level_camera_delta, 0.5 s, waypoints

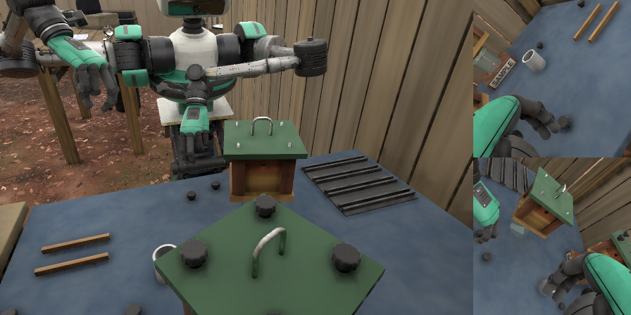R -298 218 588, -3 99 -14, 96 0 -26, 30, tips 15 24 124, 24 69 125, 6 69 125, -10 40 66, -21 39 59. L -125 415 711, 4 100 -1, 7 1 100, 44, tips 15 -17 125, 24 -76 125, 6 -76 125, -10 -40 66, -22 -39 59. Base. Camera 513, 0 51 86, 100 0 0

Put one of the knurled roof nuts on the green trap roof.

R500500500500500500499t500500500i500500500m500500500r500500499l500500499 L568542467500457505500t500500500m500500500r500500500l500500500 B500500500
